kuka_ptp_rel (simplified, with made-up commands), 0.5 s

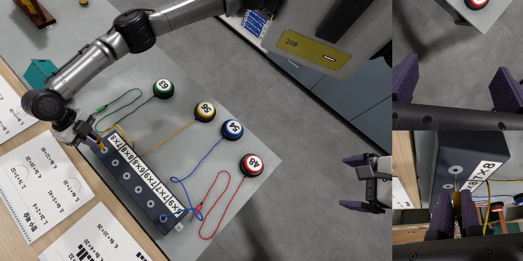R joints 58 50 -46 51 96 -96 -99, 582 -487 114, -3 54 -84, -100 -5 0, 13. L joints 72 45 -54 116 -83 100 -14, 454 170 291, -5 -31 -95, -99 -11 8, 94. Torso joints 491. Base. Camera 728 -180 775, -43 -6 -90, -40 91 13

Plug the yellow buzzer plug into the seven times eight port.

R: PTP_REL {A1 -0.20, A2 -0.39, A3 0.02, A4 -0.87, A5 -0.06, A6 0.17, A7 -0.64}
R: GRIP(0.0)
